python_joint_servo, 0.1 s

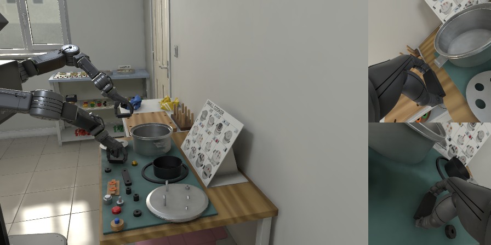R joints 87 15 -119 92 45 -67 109, 553 -32 25, 0 0 -100, 98 -21 0, 57, tips 13 5 105, 19 75 105, 5 75 105, -8 33 49, -18 33 45. L joints 110 50 -125 109 57 -57 83, 565 235 152, 0 0 -100, -98 -18 0, 57, tips 12 -5 105, 20 -75 106, 5 -75 105, -9 -36 47, -19 -35 43. Torso joints 717. Base. Camera 748 -1264 624, 8 94 -33, 100 -9 0
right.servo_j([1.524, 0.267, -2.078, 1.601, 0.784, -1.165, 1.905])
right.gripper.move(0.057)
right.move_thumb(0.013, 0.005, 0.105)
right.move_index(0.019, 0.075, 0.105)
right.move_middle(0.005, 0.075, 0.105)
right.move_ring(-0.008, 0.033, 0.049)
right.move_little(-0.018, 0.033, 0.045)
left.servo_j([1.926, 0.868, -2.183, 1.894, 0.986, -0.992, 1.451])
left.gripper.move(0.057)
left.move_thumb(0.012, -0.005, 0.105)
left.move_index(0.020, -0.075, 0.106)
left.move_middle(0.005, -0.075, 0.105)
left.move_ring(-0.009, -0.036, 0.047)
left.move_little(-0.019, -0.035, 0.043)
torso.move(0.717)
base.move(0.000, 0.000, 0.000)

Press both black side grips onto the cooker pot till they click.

right.servo_j([1.568, 0.287, -2.054, 1.644, 0.820, -1.193, 1.884])
right.gripper.move(0.043)
right.move_thumb(0.015, 0.043, 0.096)
right.move_index(0.018, 0.054, 0.103)
right.move_middle(0.004, 0.055, 0.101)
right.move_ring(-0.008, 0.034, 0.047)
right.move_little(-0.018, 0.034, 0.044)
left.servo_j([1.927, 0.868, -2.183, 1.895, 0.986, -0.993, 1.452])
left.gripper.move(0.042)
left.move_thumb(0.017, -0.043, 0.096)
left.move_index(0.018, -0.054, 0.104)
left.move_middle(0.004, -0.056, 0.101)
left.move_little(-0.018, -0.035, 0.042)
